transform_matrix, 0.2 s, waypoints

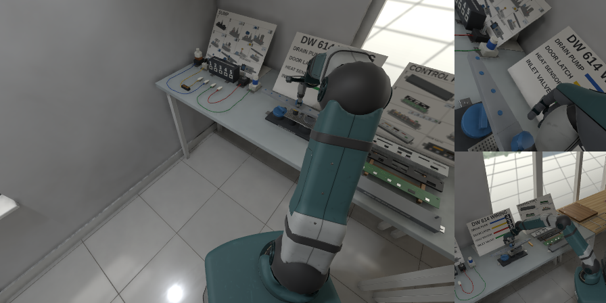R 652 -274 135, -1 1 -100, 90 -44 -1, 37, tips 13 10 124, 15 80 126, 7 44 74. Base. Camera 14 159 657, 61 -11 -78, -18 -98 0
matrix: 0.443 0.896 -0.006 0.652 0.896 -0.443 0.006 -0.274 0.002 -0.008 -1.000 0.135; gripper: 0.037; thumb: 0.013 0.010 0.124; index: 0.015 0.080 0.126; middle: 0.007 0.044 0.074
base: 0.000 0.000 0.000

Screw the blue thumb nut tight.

matrix: 0.436 0.900 -0.004 0.671 0.900 -0.436 0.005 -0.274 0.003 -0.006 -1.000 0.135; gripper: 0.034; thumb: 0.015 0.013 0.124; middle: 0.007 0.043 0.074
